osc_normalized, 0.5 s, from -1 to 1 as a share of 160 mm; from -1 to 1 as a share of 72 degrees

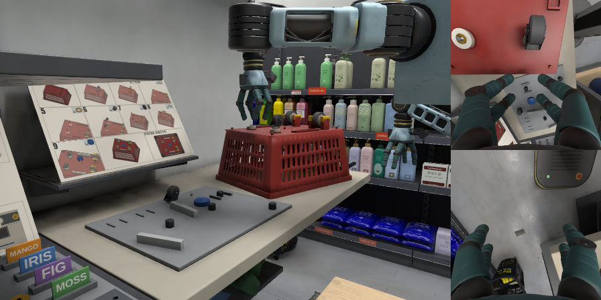R 334 -301 46, 0 0 -100, 0 100 0, 112, tips 19 -66 131, 19 66 131, -19 66 131, -19 -66 131. L 459 280 237, -5 -1 -100, -100 -6 5, 36, tips 18 26 131, 19 -26 131, -19 -26 131, -19 26 131. Base. Camera -363 887 303, 84 -51 -17, -52 -85 0

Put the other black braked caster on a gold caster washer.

[0.000, 0.000, 0.000, 0.000, 0.000, 0.000, -1.00, 0.000, 0.000, 0.000, 0.000, 0.000, 0.000, 0.000, 0.000, 0.000, 0.000, 0.000, 0.000, 0.009, 0.322, -0.119, -0.020, 0.044, 0.519, 0.33, 0.000, 0.000, 0.000, 0.000, 0.000, 0.000, 0.000, 0.000, 0.000, 0.000, 0.000, 0.000, 0.000, 0.000, 0.000]
